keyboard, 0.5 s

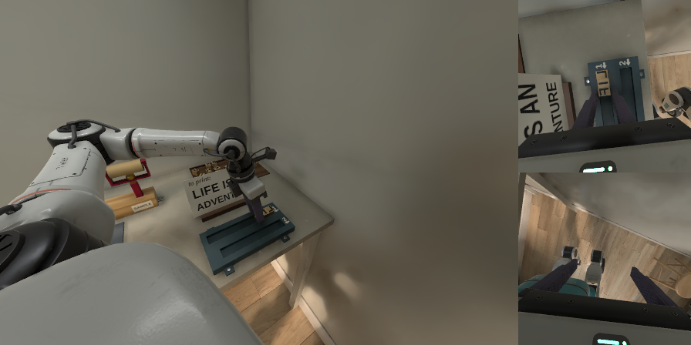R 272 229 -76, 0 100 0, 70 0 -71, 128. L -9 413 384, 19 98 12, 53 0 -85, 36. Base. Head 45 34. Camera 455, 0 56 83, 100 0 0

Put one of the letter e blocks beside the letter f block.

L> a39 r101 w33 k3 q22 j3
